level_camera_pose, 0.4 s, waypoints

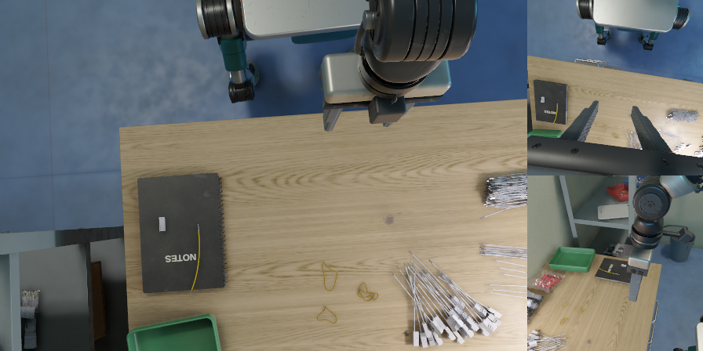R 130 673 135, 0 99 -11, 100 1 8, 69. Camera 918, 0 100 8, 100 0 0
R532668284500599489600501508069

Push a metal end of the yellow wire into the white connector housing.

R510679265499597475600501503035
